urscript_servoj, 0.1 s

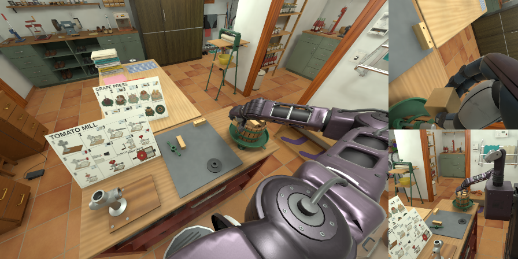R joints 82 99 -100 115 43 -46 26, 396 -489 1077, 3 -42 -90, 100 7 0, 25, tips 13 21 104, 20 58 105, 5 58 105, -9 35 47, -18 36 43. Torso joints 812. Base. Camera 116 -47 1532, 56 -37 -74, -55 -83 0
servoj([1.4389, 1.7325, -1.7475, 1.9993, 0.7550, -0.7951, 0.4451])
rq_move(177)
set_thumb([0.013, 0.021, 0.104])
set_index([0.020, 0.058, 0.105])
set_middle([0.005, 0.058, 0.105])
set_ring([-0.009, 0.035, 0.047])
set_little([-0.018, 0.036, 0.043])
set_torso([0.812])
set_base([0.000, 0.000, 0.0000])

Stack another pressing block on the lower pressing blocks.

servoj([1.4382, 1.8128, -1.6859, 1.9409, 0.8316, -0.8579, 0.4198])
rq_move(223)
set_thumb([0.015, 0.043, 0.097])
set_index([0.019, 0.046, 0.102])
set_middle([0.004, 0.049, 0.101])
set_little([-0.018, 0.036, 0.042])
set_base([0.000, 0.000, -0.0002])
